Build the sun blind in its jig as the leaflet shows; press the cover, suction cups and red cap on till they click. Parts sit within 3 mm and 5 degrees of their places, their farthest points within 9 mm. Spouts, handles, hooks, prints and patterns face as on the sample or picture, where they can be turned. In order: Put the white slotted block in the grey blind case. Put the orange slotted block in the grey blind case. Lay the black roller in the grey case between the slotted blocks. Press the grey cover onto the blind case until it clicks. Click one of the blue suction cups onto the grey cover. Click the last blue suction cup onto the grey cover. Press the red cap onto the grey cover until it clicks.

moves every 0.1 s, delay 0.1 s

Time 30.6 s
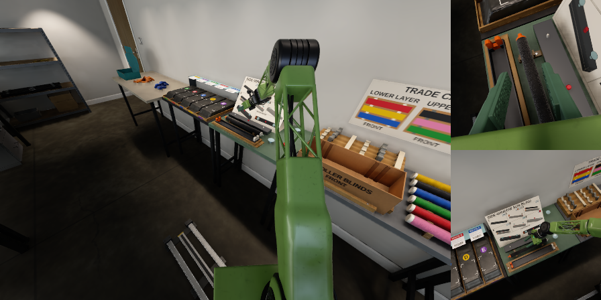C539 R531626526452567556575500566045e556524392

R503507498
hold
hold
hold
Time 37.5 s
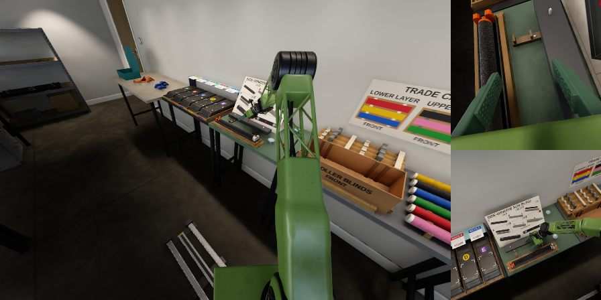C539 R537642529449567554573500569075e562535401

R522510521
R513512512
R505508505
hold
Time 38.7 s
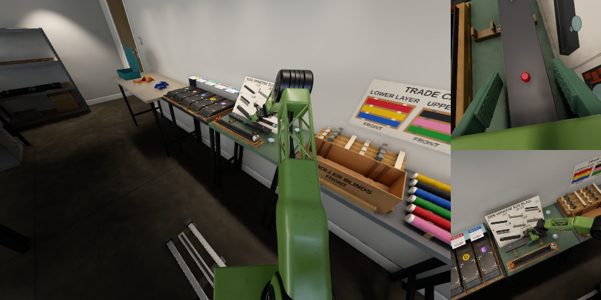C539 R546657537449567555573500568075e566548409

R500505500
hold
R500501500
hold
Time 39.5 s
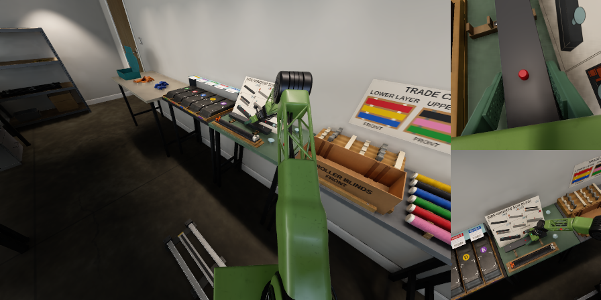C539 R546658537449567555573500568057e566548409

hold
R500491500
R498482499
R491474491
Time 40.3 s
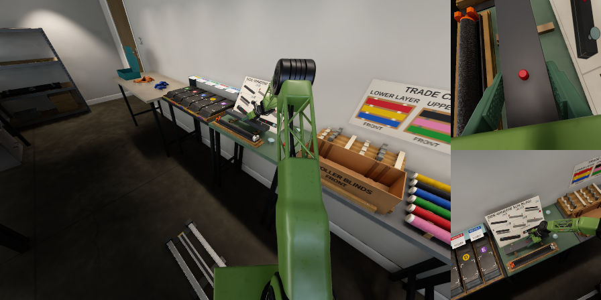C539 R536645527450567555573500568057e559534400

R465489467
R467493468499499500500
R470498471
R479505480
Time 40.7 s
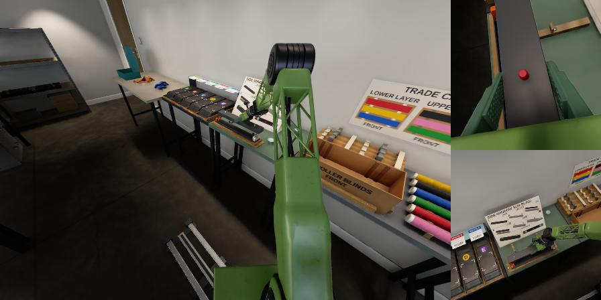C539 R523642515449567554573500569057e553525394

R487509489500499500500
R495507496
R499502498
hold
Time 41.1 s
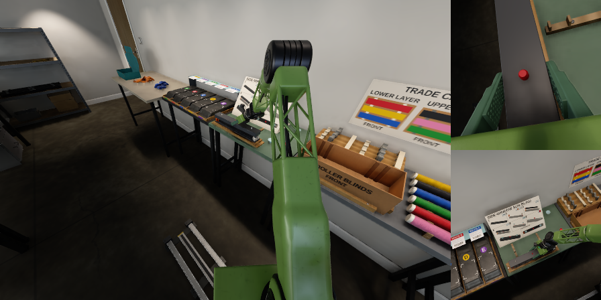C539 R518645510449568553572500569057e549523392

hold
hold
R500502500
R500504501
R500505500
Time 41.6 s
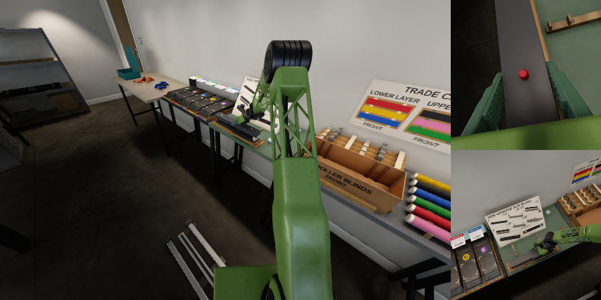C539 R518645510449568553572500569057e549523392

R501504499
R501504498
R501504499
R501505499
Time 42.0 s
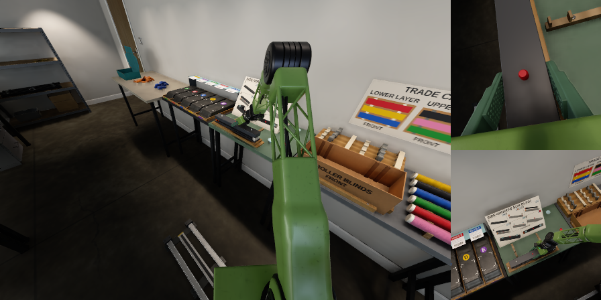C539 R518648510449568553572500569057e549524393

R501505500
R500505501501500501500
R499505501
R499505500
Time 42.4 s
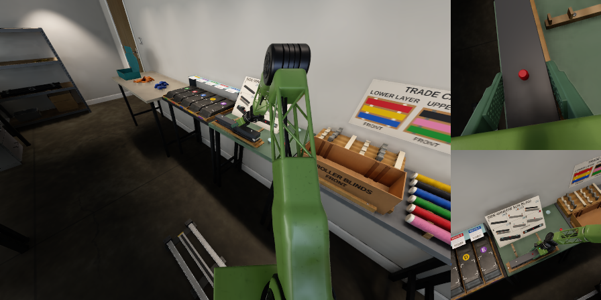C539 R518650510448567554572500569057e549525394

R500505500
R500505500
R500505500
R500504500
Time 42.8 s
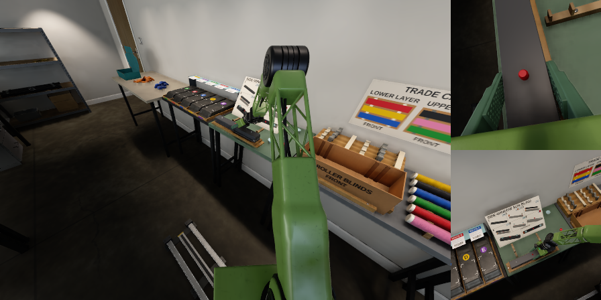C539 R518652510448567554572500569057e549527395

R500505500
R500506500
R500508500
R500510500
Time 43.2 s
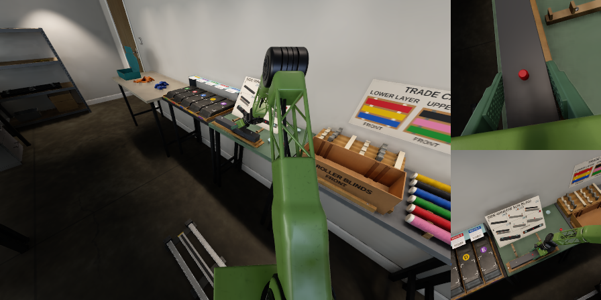C539 R518653510448566554572500569057e549528396

R500512500
R500514500
R500517500
R501519499
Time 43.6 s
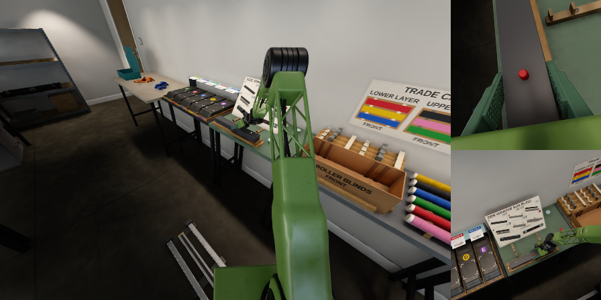C539 R518653511448565555572500569057e549528397

R500502501500500500500
R501502500499500499500
R500502500
hold
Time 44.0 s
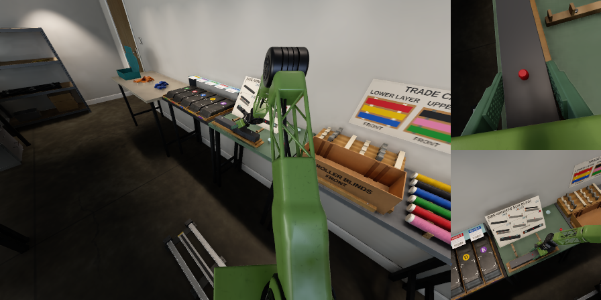C539 R518653510447565555572500570057e550528396

hold
hold
hold
hold
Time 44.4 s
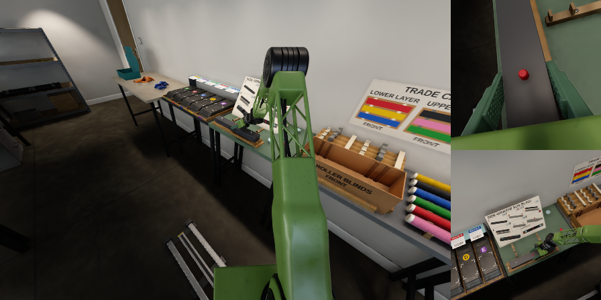C539 R518653510447565555572500570057e550528396

R501501499498501498512
hold
R500500500499500499500
R500498500
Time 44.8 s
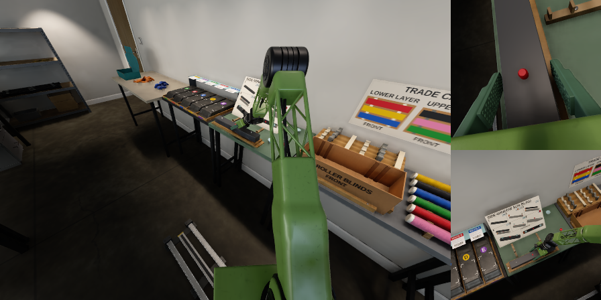C539 R518653510448566554572500569069e549528396

R500490500
R501481499
R509474497499503499500
R520474495497507499500
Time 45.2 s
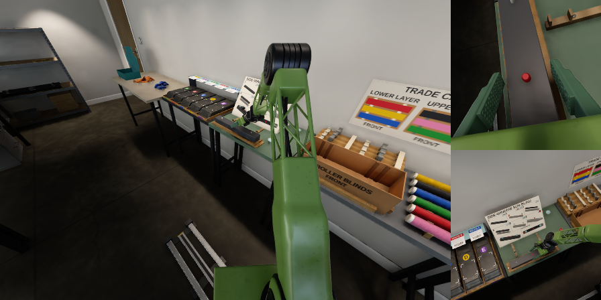C539 R519647510449567554572500569069e549525394

R532479491496511499500
R541488488495514499500
R547495486495515498500
R549499485495516498494
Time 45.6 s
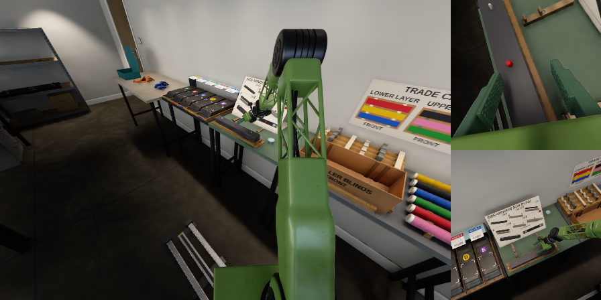C539 R534639506460571558583503555069e553516386

R550502485495517498500
R551503485495517498500
R551503487496517498500
R551502489497518498500
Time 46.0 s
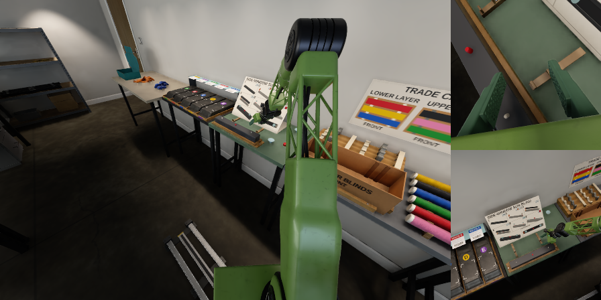C539 R559640498479576561596503529063e562510379

R551502492498518498500
R552503495498518498500
R553503498499518498500
R553502501500517498500
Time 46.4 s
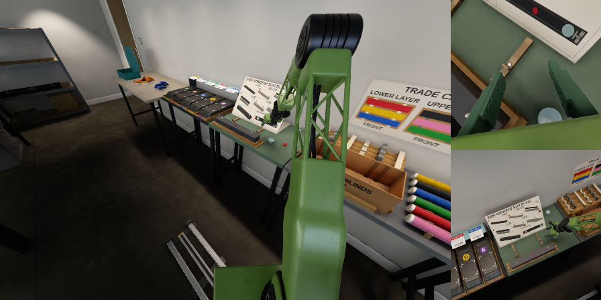C539 R582641496497578563600502502063e568509376

R553502504501517498500
R552502507501517497500
R544501509502515498500
R534500509502512498500
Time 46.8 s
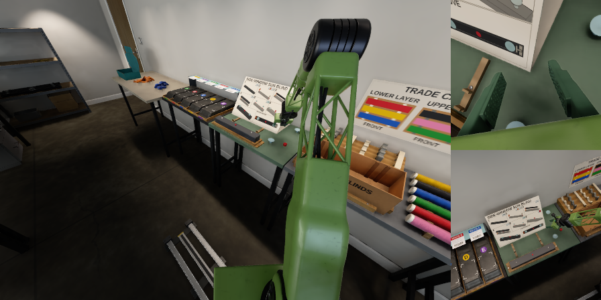C539 R601642498513577562598499480063e574511378

R531499509502510498500
R535500511503511498500
R545500515504514498500
R550501517505516497500
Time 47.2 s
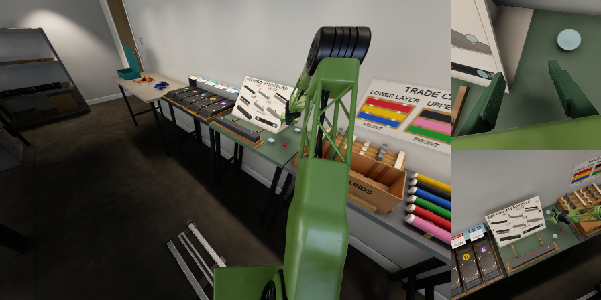C539 R620642503528574562592498461063e580517382

R550503516506516497500
R545508515506515498500
R540513513505513498500
R531517510504509498500
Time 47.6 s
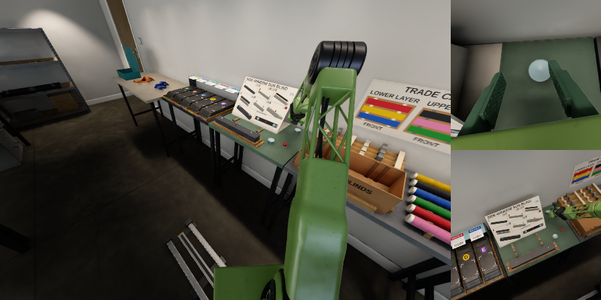C539 R638645508542569560582500443063e585523387

R517518506503505498500
R506514502
hold
R500501500
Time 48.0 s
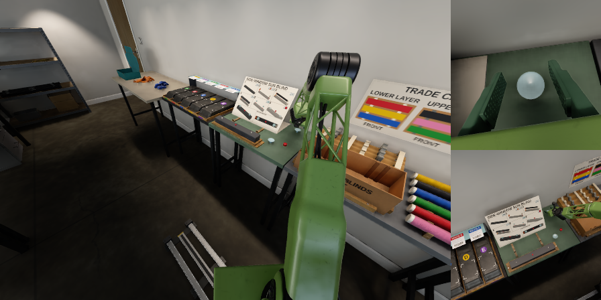C539 R645651510547566559578500438063e589531392

hold
hold
hold
R500506500
R499513499
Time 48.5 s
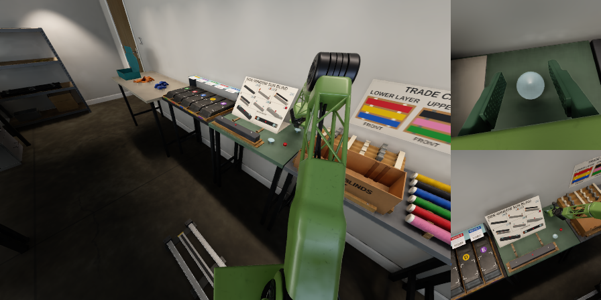C539 R644651510547566559578500438063e589531392

R499518499
R500517499
R500514500
R500508500500500500474
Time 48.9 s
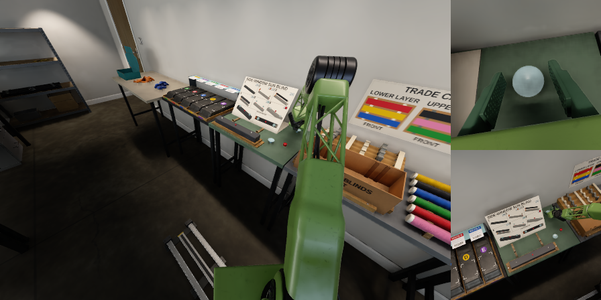C539 R644659510547566559578500438063e590535395

R500503500
R500502500
hold
R500500500
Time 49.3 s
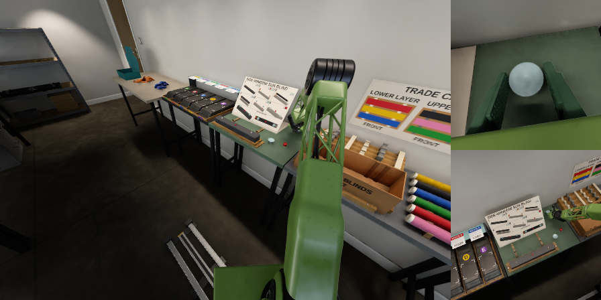C539 R644660510547566559578500438045e590536396

hold
hold
R500500500500500500490
hold
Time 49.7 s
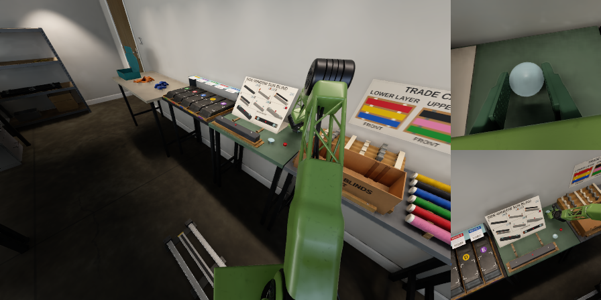C539 R644660510547566559578500438045e590536396

hold
R500490500
R499479500
R492471497
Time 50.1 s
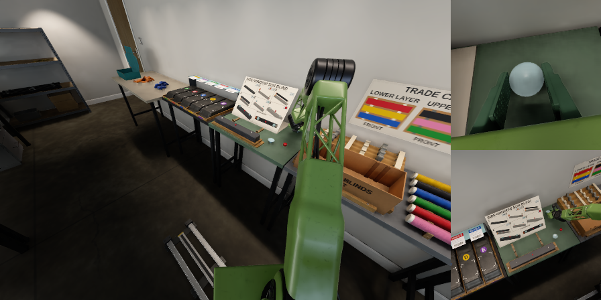C539 R644657510547566559578500438044e589534394

R482471495500499501500
R470474491500497500500
R461481487500496500500
R454489486500495500500
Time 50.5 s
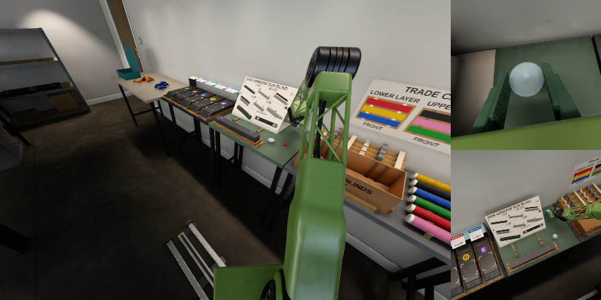C539 R637647508545566560580500440044e584526389

R450493486499495500500
R447495489499495500500
R446495494500495500500
R446495499500494501500
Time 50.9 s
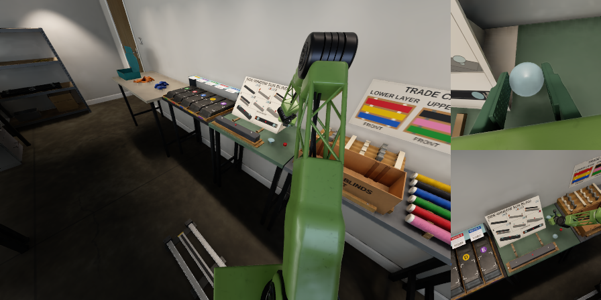C539 R615643502541566563584500446044e573517384

R446495504500494501500
R446495508500495500500
R446495512500495500500
R447495516500494500500
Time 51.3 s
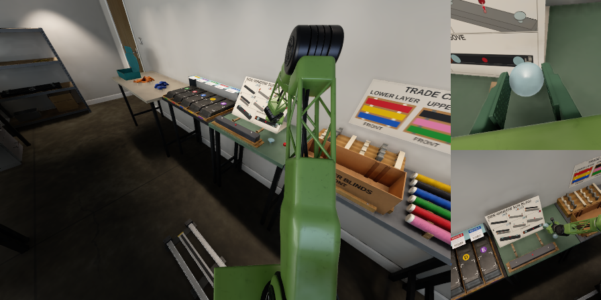C539 R591640504536566566588500453044e560514383

R448495518500494500500
R448495519500494500500
R448494519500495500500
R448494519500495500500
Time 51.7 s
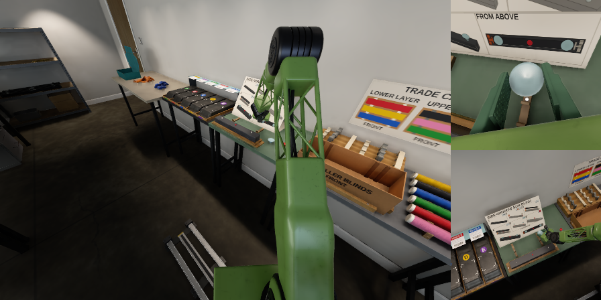C539 R565638512529566569592500461044e545516385

R448495519500494500500
R449495520500494501500
R449495520500495501500
R448494519500495500500
